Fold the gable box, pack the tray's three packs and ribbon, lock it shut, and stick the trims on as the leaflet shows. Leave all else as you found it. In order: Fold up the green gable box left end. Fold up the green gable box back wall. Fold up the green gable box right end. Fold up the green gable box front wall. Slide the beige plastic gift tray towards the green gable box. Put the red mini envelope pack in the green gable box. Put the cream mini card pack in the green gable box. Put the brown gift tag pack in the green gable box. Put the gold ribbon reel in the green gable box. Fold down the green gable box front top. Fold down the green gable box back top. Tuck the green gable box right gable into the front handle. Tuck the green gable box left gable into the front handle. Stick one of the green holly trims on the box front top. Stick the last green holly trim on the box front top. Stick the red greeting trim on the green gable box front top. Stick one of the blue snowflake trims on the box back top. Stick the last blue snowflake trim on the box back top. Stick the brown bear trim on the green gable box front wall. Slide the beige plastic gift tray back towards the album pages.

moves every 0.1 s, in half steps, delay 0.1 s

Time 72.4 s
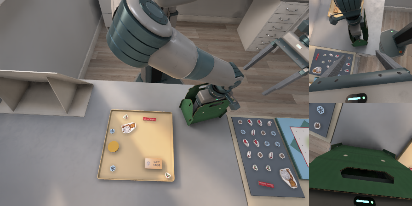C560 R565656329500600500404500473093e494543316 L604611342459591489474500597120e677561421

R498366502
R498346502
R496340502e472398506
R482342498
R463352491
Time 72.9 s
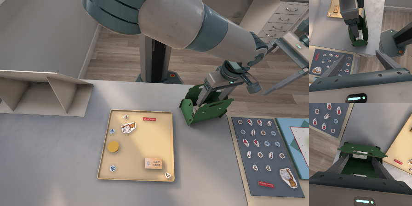C560 R564624329501600500404500473093e488521316 L604611342459591489474500597120e677561421

R426382474
R394418455500502502500
R377454424502506500500
R379480400502510500500e378504508
R388494383502514500500e395512511
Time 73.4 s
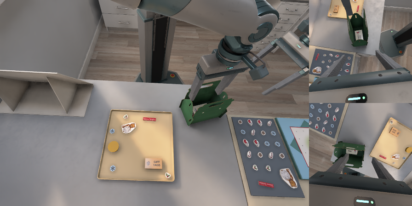C560 R548607320501600500403501475093e470512318 L604611342459591489474500597120e677561421

R393506377500514502497
R399522378498514502500
R404544384498516502500
R411574395498516500500
R420600405498516500500
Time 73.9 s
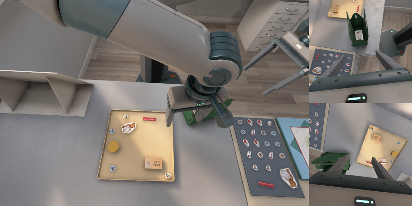C560 R526612296500600501401500485090e450516320 L604611342459591489474500597120e677561421

R431618416498514500500e495570490
R437628425498514502500
R444632431496514500497
R446630436496514500496
R455612446496512500500
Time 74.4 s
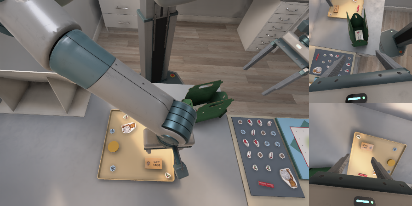C560 R512636278500600501400500496086e446530319 L604611342459591489474500597120e677561421

R464586457498508500500
R480552474
R491524489
hold
hold
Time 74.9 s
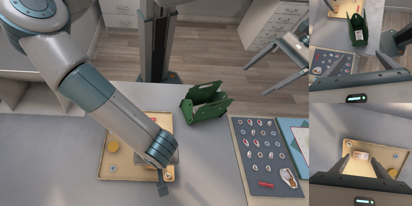C560 R506651271500600501400500500086e448542318 L604611342459591489474500597120e677561421

hold
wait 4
R502496504
hold
hold
hold
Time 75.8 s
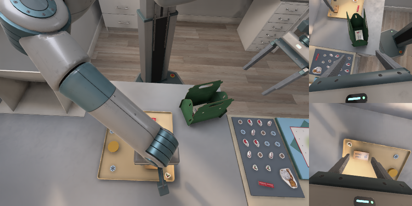C560 R506651271500600500400500500086e448541318 L604611342459591489474500597120e677561421

R498516502500502500500
R498534502
R498548504
R500546502
R500530502
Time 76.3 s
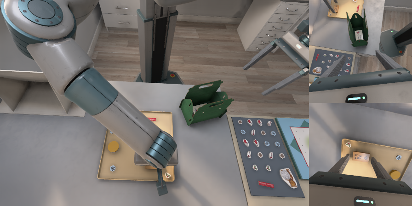C560 R506656271500600501400500501086e449544318 L604611342459591489474500597120e677561421

hold
hold
hold
R498498504498500500480
hold
hold
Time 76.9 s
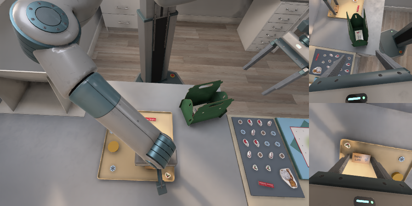C560 R506659271500600500400500501082e450547318 L604611342459591489474500597120e677561421

R500498502500500500500
hold
hold
hold
R500476504e504484498
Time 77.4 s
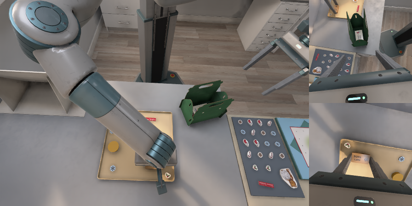C560 R506659271500600500400500501069e450547318 L604611342459591489474500597120e677561421

R505452508
R515420517500498500500
R529402532500494500500
R544386546500492500500
R553378556500490500500
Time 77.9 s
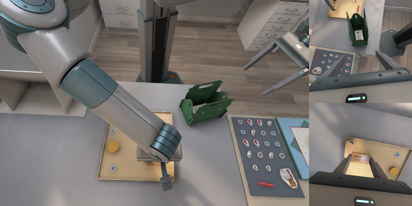C560 R509647274500600499400500499069e448540318 L604611342459591489474500597120e677561421

R559372561502488500500
R562372563502488500500e518430500
R564374567502488500500e522426502
R568380570502488502500
R577398582502488502500
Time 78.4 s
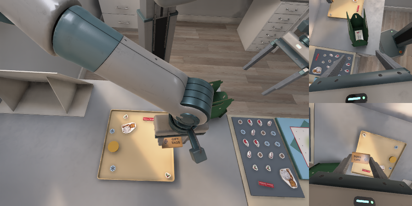C560 R521622286500600499400500491069e448525319 L604611342459591489474500597120e677561421

R588420591502486502500
R599450600502488500500
R604476608502488500500
R608494609500488498500e597486490
R606504611500488500500e604492491
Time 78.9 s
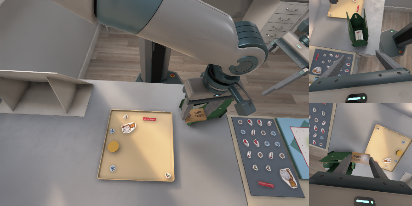C560 R540609305500600500402500483069e459515318 L604611342459591489474500597120e677561421

R606508607500488498500e610494495
R599510604502488500500e612500498
R586508589502490498500
R566506571502492498500
R540502545
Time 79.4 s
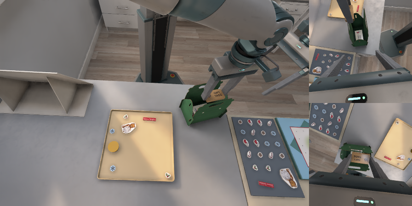C560 R561611325500600500403500475069e481513317 L604611342459591489474500597120e677561421

hold
R503500508500500500500
hold
hold
hold
hold
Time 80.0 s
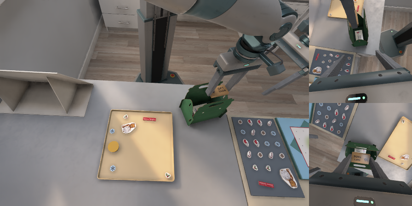C560 R565611329500600500404500473069e486513318 L604611342459591489474500597120e677561421

hold
R496498500
hold
R496498500
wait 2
R498524502
R498552500
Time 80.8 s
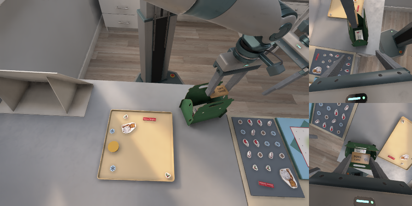C560 R565611329500600500404500473069e486513318 L604611342459591489474500597120e677561421

R496590500
R498616500
R498634502e529586491
R498638502e528590494
R498628502e528582498
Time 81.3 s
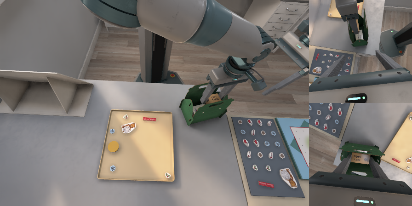C560 R565629329499600501404500474069e489525316 L604611342459591489474500597120e677561421

R498612502
R498586502
R498560502
R498534500
R498516500500502498514
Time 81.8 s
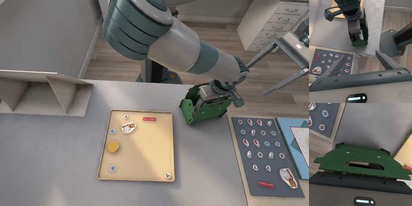C560 R565652329500600500404500473069e494539316 L604611342459591489474500597120e677561421

R498504502500502500509
hold
hold
hold
hold
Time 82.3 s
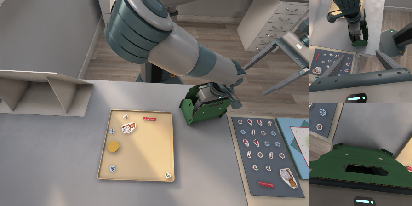C560 R564654329500600500403500474078e494541316 L604611342459591489474500597120e677561421

R498470500
R498438500
R498394500e480432498
R498366502e480410502
R500346502
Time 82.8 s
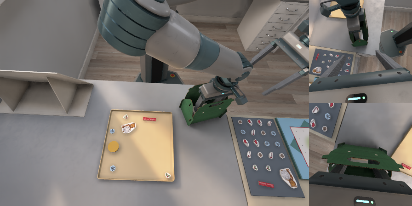C560 R564643329500600500403500474078e492535316 L604611342459591489474500597120e677561421

R494342501
R471348494
R441366487500498500500
R399400473500496500500
R370436459500492500500e362466510
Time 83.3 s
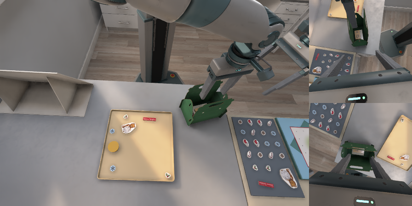C560 R559613328500600499403500474078e483515317 L605611342459591489474500597120e677561421

R351468449502486502500e351490513
R348488441502480502497e349502519
R348504439502476502500
R350516437500474500500
R354532438498474500500
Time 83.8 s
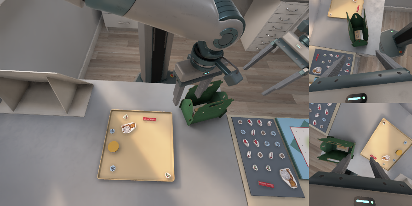C560 R530608316501600500407501462075e452512320 L604611342459591489474500597120e677561421

R359550442498474500496e386546534
R365568443498474502500e402548532
R371582447500474502500e416550531
R375590448500474502500
R377594448500474502496e428570532
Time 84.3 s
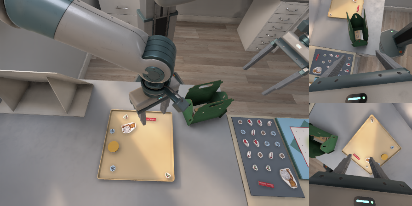C560 R501620304501600500416501446071e427521328 L604611342459591489474500597120e677561421

R379594448498476500500e435568534
R377594448498476500500
R379592450498476500500
R385588452498476500496
R402576460498478500500
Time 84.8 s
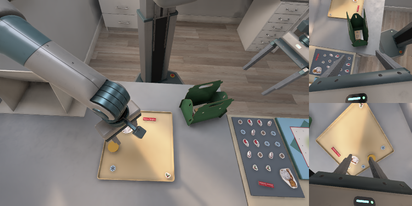C560 R476640293501600501427501431063e413534335 L604611342459591489474500597120e677561421

R423560468498484500500
R452534482498490500500
R477514492
hold
hold
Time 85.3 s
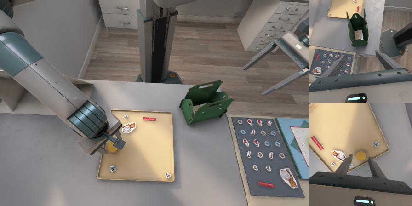C560 R463650288501600501434501425063e409540338 L604611342459591489474500597120e677561421

hold
R500498502
hold
R502498504
hold
R504496504
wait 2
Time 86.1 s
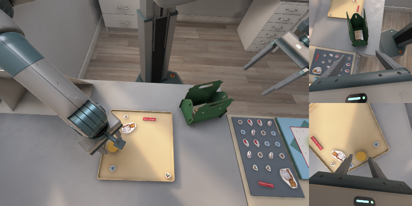C560 R464650288501600500434501425063e409540338 L604611342459591489474500597120e677561421

hold
R500512502
R500526502
R500536502
R500536502
R500532502
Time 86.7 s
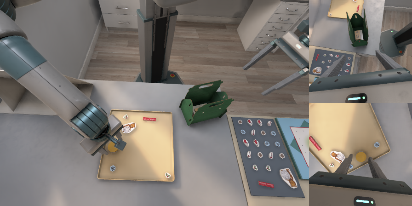C560 R464654288500600500434501425063e410541337 L604611342459591489474500597120e677561421

R500528502
R500518502
hold
hold
hold
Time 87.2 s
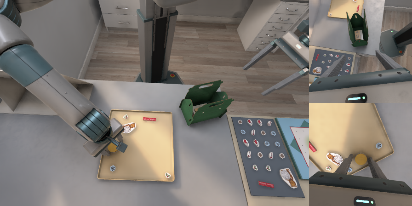C560 R464659288501600500434501425063e412544336 L604611342459591489474500597120e677561421

R500496502498500500479
hold
hold
hold
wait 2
R504476504
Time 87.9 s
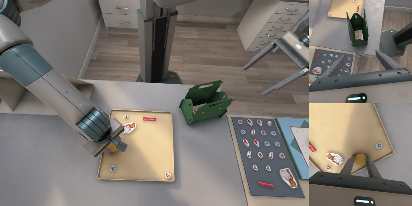C560 R464659287501600500434500425045e412544336 L604611342459591489474500597120e677561421

R513452507
R538426517500506500500
R565416531500512502500
R594410542502518502500
R610408547502520502500
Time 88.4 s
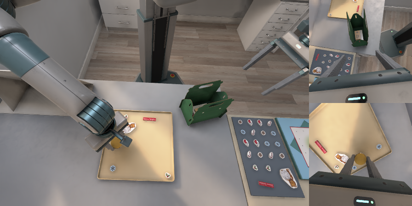C560 R472647291500600499430500429045e411539336 L604611342459591489474500597120e677561421

R617406550502520500500e547458468
R619404552500520500500
R619404554500522500500
R619404554500522500500
R619406552500522500500
